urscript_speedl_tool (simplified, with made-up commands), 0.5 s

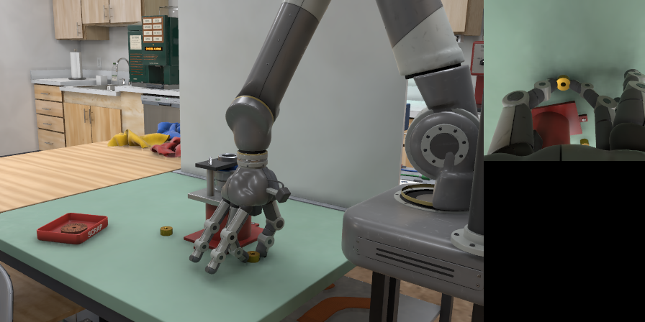R 24 392 935, 1 100 0, -82 1 -57, 21, tips 0 -25 176, 30 112 167, 0 19 178, -30 112 167. Camera 415, 0 22 98, 100 -1 0

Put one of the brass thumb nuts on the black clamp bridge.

speedl(in_tool([-0.007, 0.001, -0.095, 0.00, -0.01, -0.38]), a=5)
rq_move(245)
set_thumb([0.000, 0.000, 0.000])
set_index([0.000, -0.014, 0.008])
set_middle([0.000, 0.000, 0.000])
set_ring([0.000, -0.019, 0.011])
